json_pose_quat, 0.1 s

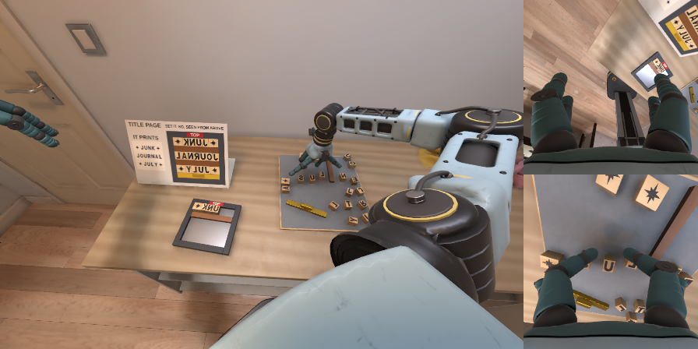R 388 -487 61, 0 1 -100, -41 -91 -1, 32, tips 19 -24 131, 19 24 131, -19 94 114, -19 -94 114. L 564 168 382, 0 0 -100, 0 -100 0, 112, tips 19 66 131, 19 -66 131, -19 -66 131, -19 66 131. Base. Head -36 50. Camera 116 -47 600, 52 -38 -77, -59 -81 0
{"right": {"position": [0.388, -0.487, 0.061], "rotation": [0.004, -0.978, 0.208, 0.000], "gripper": 0.032, "thumb": [0.019, -0.024, 0.131], "index": [0.019, 0.024, 0.131], "middle": [-0.019, 0.094, 0.114], "ring": [-0.019, -0.094, 0.114]}, "left": {"position": [0.564, 0.168, 0.382], "rotation": [0.000, -1.000, 0.000, 0.001], "gripper": 0.112, "thumb": [0.019, 0.066, 0.131], "index": [0.019, -0.066, 0.131], "middle": [-0.019, -0.066, 0.131], "ring": [-0.019, 0.066, 0.131]}, "base": [0.000, 0.000, 0.000], "head": [-0.629, 0.873]}

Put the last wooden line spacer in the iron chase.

{"right": {"position": [0.377, -0.548, 0.061], "rotation": [0.000, -0.952, 0.305, 0.002], "thumb": [0.019, -0.025, 0.132], "index": [0.019, 0.025, 0.131], "middle": [-0.019, 0.094, 0.113], "ring": [-0.019, -0.094, 0.113]}, "left": {"position": [0.564, 0.169, 0.382], "rotation": [0.000, -1.000, 0.000, 0.000]}, "base": [0.000, 0.000, 0.001]}
